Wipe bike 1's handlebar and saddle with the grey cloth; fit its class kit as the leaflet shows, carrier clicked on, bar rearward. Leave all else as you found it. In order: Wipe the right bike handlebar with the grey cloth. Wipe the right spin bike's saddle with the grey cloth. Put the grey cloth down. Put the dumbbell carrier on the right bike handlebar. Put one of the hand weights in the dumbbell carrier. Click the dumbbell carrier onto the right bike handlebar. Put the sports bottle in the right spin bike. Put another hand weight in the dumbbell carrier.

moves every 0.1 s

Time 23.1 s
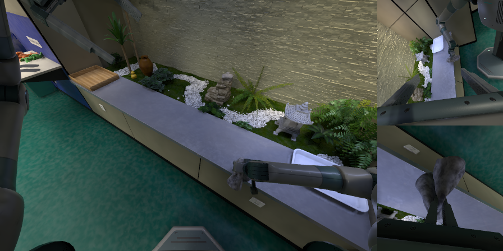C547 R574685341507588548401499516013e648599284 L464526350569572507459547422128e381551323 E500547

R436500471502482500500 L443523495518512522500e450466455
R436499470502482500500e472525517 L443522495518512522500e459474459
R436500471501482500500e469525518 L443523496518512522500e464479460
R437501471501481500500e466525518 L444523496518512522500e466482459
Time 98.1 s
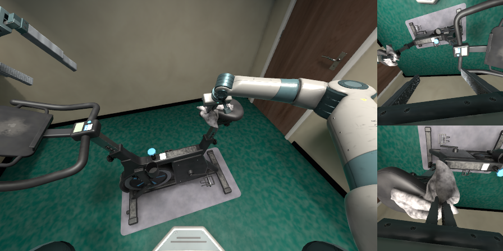C547 R532630402491589545402500480010e614559332 L405548347512588545404522482128e345541276 E500547

R459504495500492500500
R464504502501493501500e473503512
R469504510501495501500
R482501518
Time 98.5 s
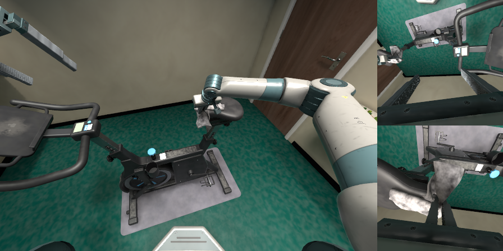C547 R520631403489589545403501474010e605560336 L405548347512588545404522482128e345541276 E500547

R492499523
R500500519501500501500
R504497509
R508483488
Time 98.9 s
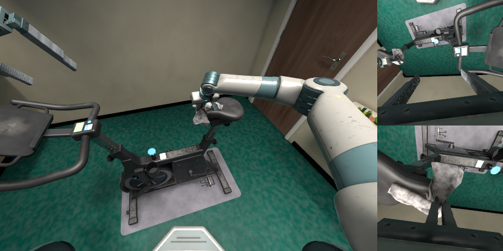C547 R519631408488589545403500474010e602560337 L406548347512588545404522482128e346541276 E500547

R511468470
R513455456500499500500e525473491
R513450450
R513449449498499500500
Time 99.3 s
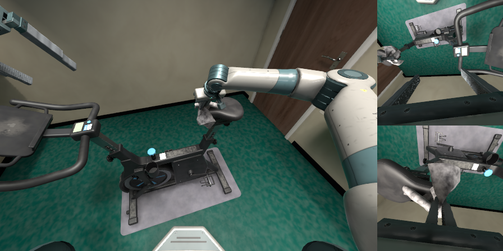C547 R522617395488588546403500474010e609553334 L405547347512588545404522482128e345541276 E500547

R512450448
R513450449497499499500
R513450449e517467488
R513449449e516466487
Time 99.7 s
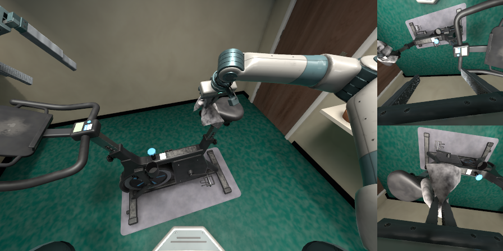C547 R526600378488589544404500474010e617543330 L405548347512588545404522482128e345541276 E500547

R514449448498499499500e515466486
R513449448e515466485
R514449448e513466484
R513449449498499500500e512466483
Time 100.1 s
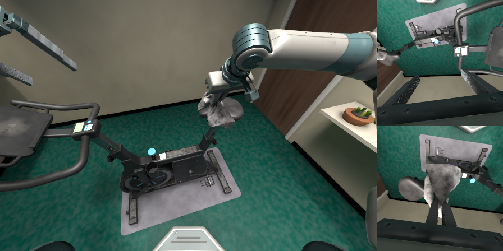C547 R530584362488589543404500473010e622532325 L405548347512588545404522482128e345541276 E500547

R514450449497499499500e512465482
R513449448e510464481
R512452451e509465481
R510466464
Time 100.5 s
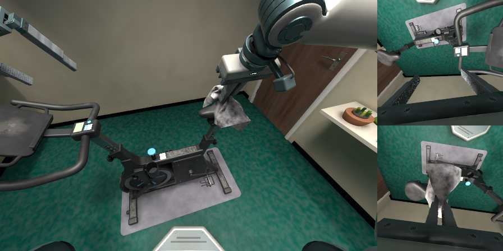C547 R534568346488590542404500473010e625520319 L405548347512588545404522482128e345541276 E500547

R506481480
hold
R502498497499499500500
R501499498
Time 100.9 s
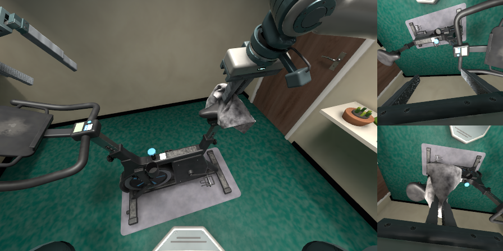C547 R535565343489591541404500473010e626516317 L405548347512588545404522482128e345541276 E500547

hold
hold
hold
hold
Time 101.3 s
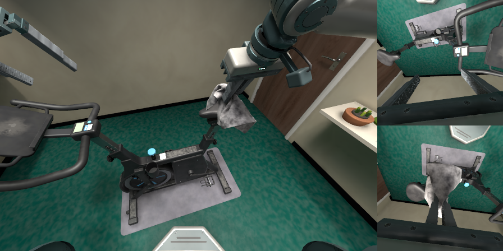C547 R535565342488591541404500472010e626516317 L405548347512588545404522482128e345541276 E500547

hold
hold
hold
hold
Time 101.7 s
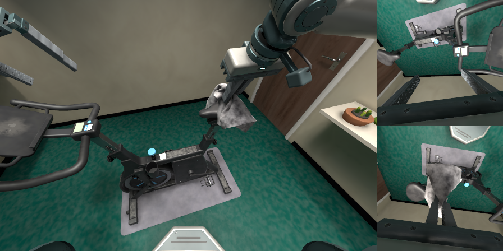C547 R535565342488591541404500473010e626516317 L405548347512588545404522482128e345541276 E500547

hold
hold
hold
hold
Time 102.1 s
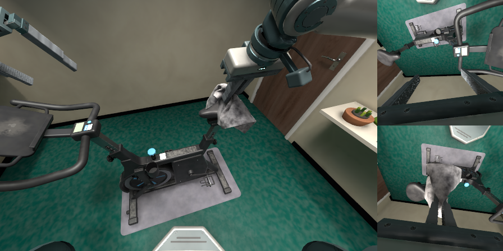C547 R535565342488591541404500472010e626516317 L405548347512588545404522482128e345541276 E500547

hold
hold
hold
hold
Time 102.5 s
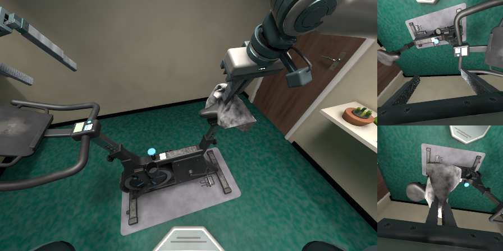C547 R535565342488591541404500473010e626516317 L405548347512588545404522482128e345541276 E500547

hold
hold
hold
hold
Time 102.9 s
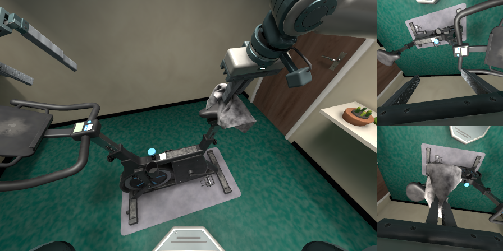C547 R535565342488591541404500473010e626516317 L405548347512588545404522482128e345541276 E500547

hold
hold
hold
B499502500
B498506500
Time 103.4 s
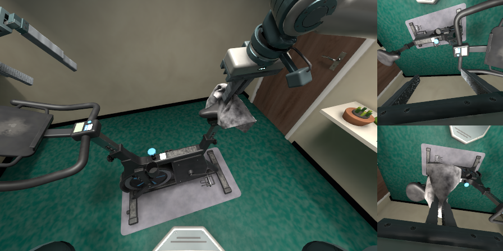C547 R535565342488591541404500472010e626516317 L405548347512588545404522482128e345541276 E500547

B496510500
B494514500
B492518500
B491522500
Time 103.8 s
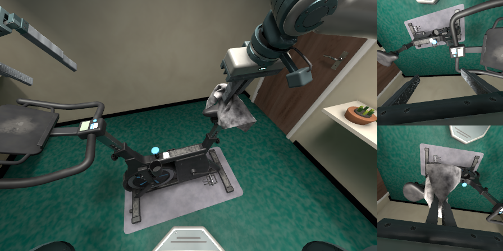C547 R535565342488591541404500472010e627516317 L405548347512588545404522482128e346541276 E500547

B490525501
B488529501
B486533500
B485536500
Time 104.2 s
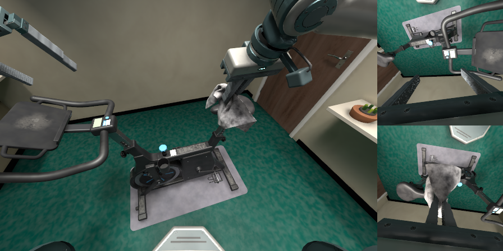C547 R535565342488591540404500472010e628516317 L405548347512589545404522482128e347541276 E500547

B484539500
B483542501
B481545501
B480548500
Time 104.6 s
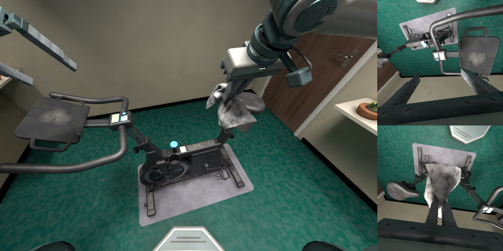C547 R535565342488591541404500472010e629516318 L405548347512588545404522482128e348541277 E500547

B479551500
B478554501
B476557501
B476559500
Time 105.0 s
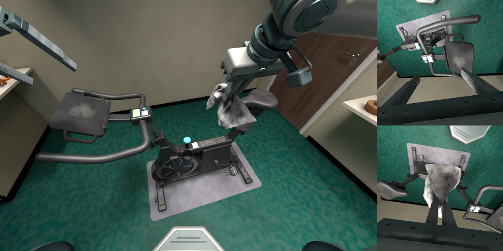C547 R535565342488591541404500472010e629516318 L405548347512588545404522482128e348541277 E500547

B475560500
B474562501
B474564501
B473565501
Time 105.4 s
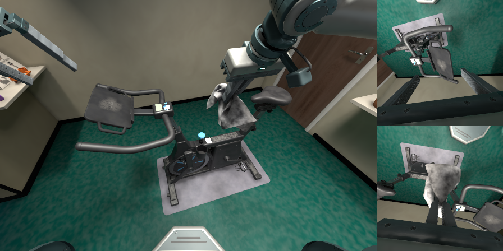C547 R535565342488591541404500472010e630516318 L405548347512588545404522482128e349541277 E500547

B472566501
B472567501
B472568500
B472569500
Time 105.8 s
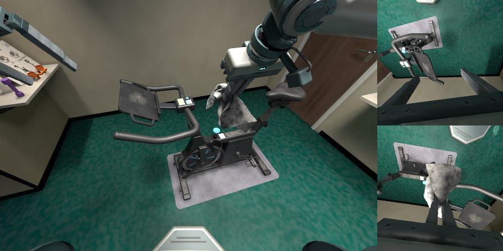C547 R535565342488591541404500473010e630516318 L405548347512588545404522482128e349541277 E500547

B472569501
B471569501
B471569501
B472569500
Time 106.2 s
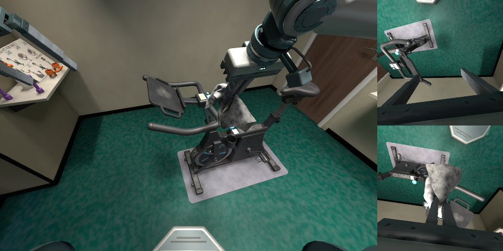C547 R535565342488591541404500473010e626516317 L405548347512588545404522482128e345541276 E500547

B472568500
B472567501
B473566501
B473565501
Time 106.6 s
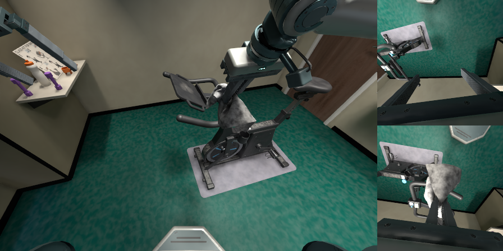C547 R535565343488591541404500473010e627516317 L405548347512588545404522482128e346541276 E500547

B474563501
B475561501
B475560500
B476558500
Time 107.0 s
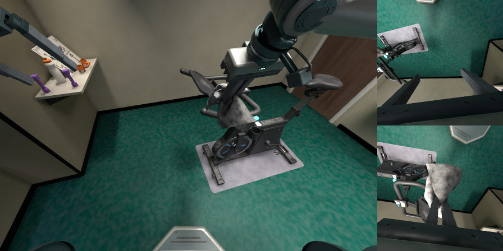C547 R535565343488591541404500473010e627516317 L405548347512588545404522482128e346541276 E500547

B477555500
B478552501
B479550501
B480548500
